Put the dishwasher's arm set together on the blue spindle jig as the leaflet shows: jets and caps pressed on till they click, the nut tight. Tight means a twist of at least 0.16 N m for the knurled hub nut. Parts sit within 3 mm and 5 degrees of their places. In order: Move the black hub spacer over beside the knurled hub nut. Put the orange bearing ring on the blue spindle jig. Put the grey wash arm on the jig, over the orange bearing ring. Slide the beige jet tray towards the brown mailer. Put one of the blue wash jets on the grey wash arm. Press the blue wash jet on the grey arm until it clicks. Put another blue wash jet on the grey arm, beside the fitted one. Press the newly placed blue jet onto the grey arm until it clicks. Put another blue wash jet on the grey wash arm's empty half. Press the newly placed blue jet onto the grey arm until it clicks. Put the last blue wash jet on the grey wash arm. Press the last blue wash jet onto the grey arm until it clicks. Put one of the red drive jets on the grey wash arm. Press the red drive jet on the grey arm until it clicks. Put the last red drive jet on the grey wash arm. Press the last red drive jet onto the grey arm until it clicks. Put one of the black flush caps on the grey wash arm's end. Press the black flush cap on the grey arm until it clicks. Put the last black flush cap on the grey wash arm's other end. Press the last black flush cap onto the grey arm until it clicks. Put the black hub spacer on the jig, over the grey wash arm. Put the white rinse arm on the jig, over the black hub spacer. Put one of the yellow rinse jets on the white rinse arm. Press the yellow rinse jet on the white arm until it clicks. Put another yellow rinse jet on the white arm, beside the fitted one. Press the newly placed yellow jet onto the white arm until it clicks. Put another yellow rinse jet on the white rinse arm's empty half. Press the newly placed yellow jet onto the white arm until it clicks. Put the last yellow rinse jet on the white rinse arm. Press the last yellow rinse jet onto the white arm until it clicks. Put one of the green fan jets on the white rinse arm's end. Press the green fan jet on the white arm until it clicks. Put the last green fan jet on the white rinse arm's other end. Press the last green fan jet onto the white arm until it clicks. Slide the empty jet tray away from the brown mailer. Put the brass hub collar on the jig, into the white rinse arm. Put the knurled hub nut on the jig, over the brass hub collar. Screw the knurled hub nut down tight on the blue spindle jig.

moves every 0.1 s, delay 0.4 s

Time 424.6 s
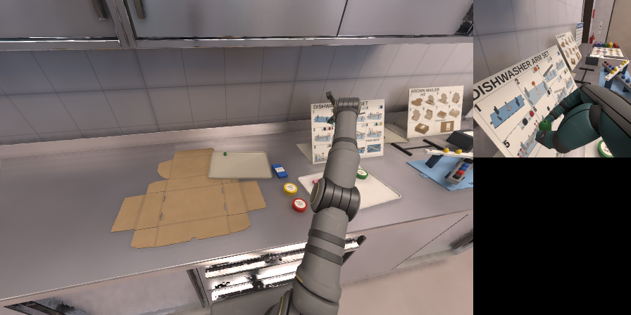C537 R603584421483571569597500524006t513527604i513552605m506537554e558582315

B497436499
B497433500
B496430500
B496428499
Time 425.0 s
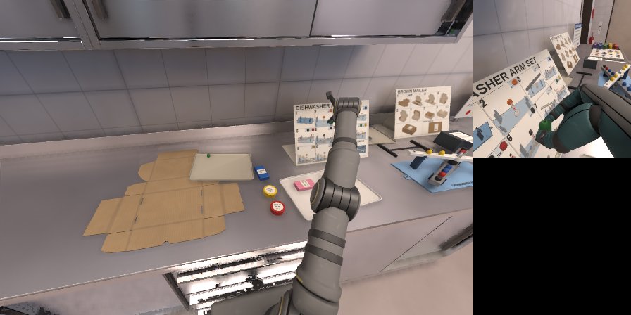C537 R603584421483571569597500524006t513527604i513552605m506537554e559582315

B496427499
B496426499
B496426499
B496426499
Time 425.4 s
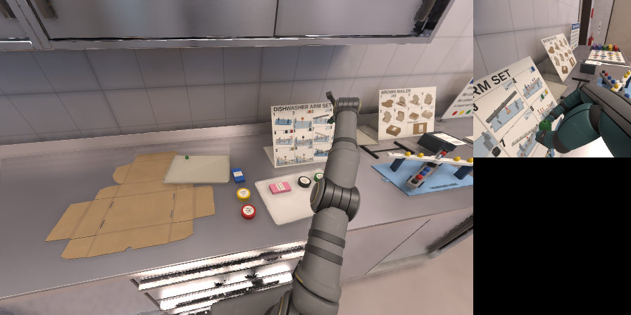C537 R603584421483571569597500524006t513527604i513552605m506537554e556582315

B496426499
B496427499
B497429499
B497431499
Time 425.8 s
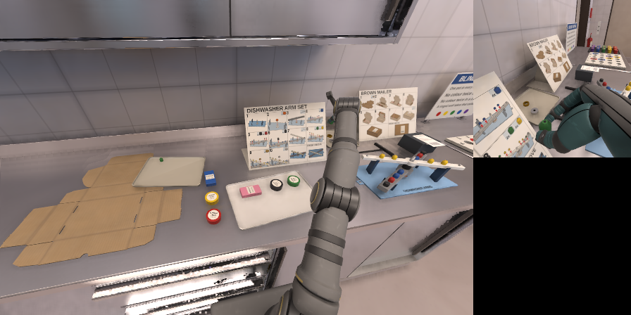C537 R603584421483571569597501524006t513527604i513552605m506537554e560582315

B497434499
B496436499
B497439499
B497443499
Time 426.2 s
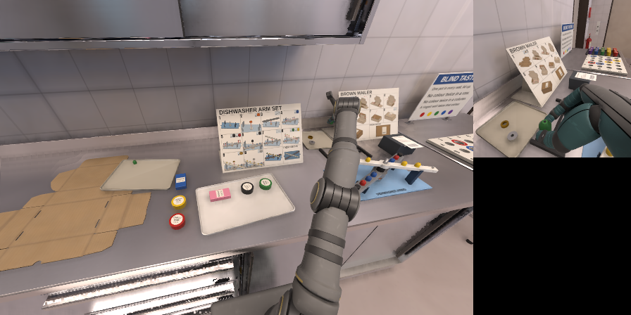C537 R603584421483571569597501524006t513527604i513552605m506537554e559582315

B497448500
B497453500
B498457499
B498462499
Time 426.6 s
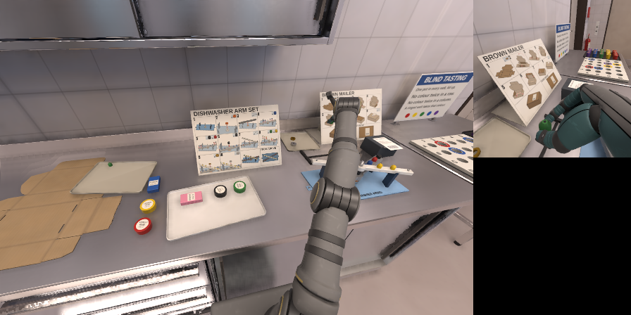C537 R603584421483571569597501524006t513527604i513552605m506537554e558582315

B499467500
B499472500
B499478500
B499485500
